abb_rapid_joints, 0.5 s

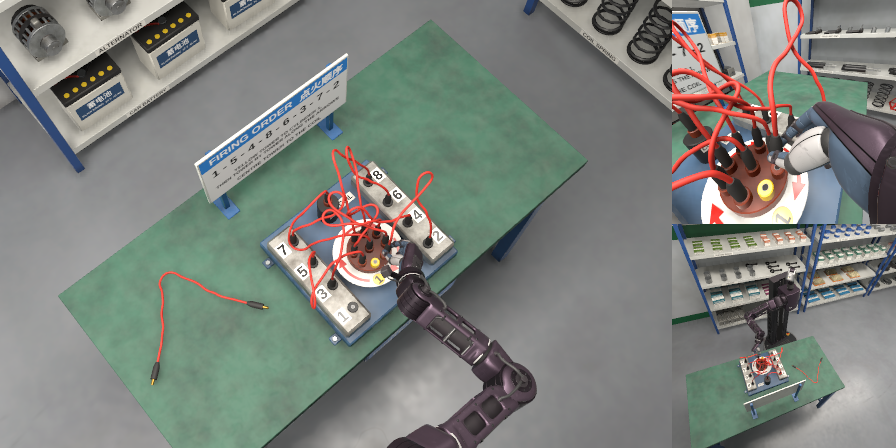R joints -42 55 47 114 23 -65 113, 360 -575 155, 69 -6 -72, -8 -100 0, 2, tips 16 29 104, 14 51 105, 6 38 53, -9 36 47, -18 35 42. Torso joints 662. Base. Camera 152 -17 1744, 20 -32 -93, -83 -56 1
MoveAbsJ [-41.5,55.1,47.2,114.4,23.1,-64.7,113.5], vmax, fine, tool0;
g_MoveTo 2.4;
Set_thumb [15.9,29.3,104.4];
Set_index [13.8,50.6,105.0];
Set_middle [5.7,37.9,53.0];
Set_ring [-8.9,36.0,47.1];
Set_little [-18.5,35.3,42.3];
Set_torso [661.8];
Set_base [0.0,0.0,0.0];

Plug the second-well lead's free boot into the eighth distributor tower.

MoveAbsJ [-40.2,55.9,45.1,113.0,22.4,-64.0,114.3], vmax, fine, tool0;
g_MoveTo 0.0;
Set_thumb [17.5,57.1,91.2];
Set_index [18.1,23.4,90.9];
Set_middle [5.6,37.9,52.9];
Set_ring [-9.1,36.2,47.1];
Set_little [-18.2,35.3,42.2];
Set_base [0.2,-0.3,0.0];
